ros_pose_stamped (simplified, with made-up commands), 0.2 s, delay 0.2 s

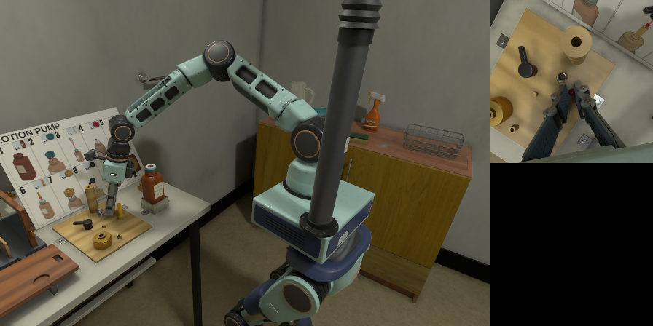R 531 365 32, 14 21 -97, 83 -56 -1, 13. Camera -319 672 622, 59 -67 -45, -73 -68 4
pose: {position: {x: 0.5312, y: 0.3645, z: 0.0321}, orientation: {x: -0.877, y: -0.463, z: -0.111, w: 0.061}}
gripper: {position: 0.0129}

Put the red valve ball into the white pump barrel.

pose: {position: {x: 0.5311, y: 0.3646, z: 0.0441}, orientation: {x: -0.879, y: -0.460, z: -0.111, w: 0.061}}
gripper: {position: 0.0105}
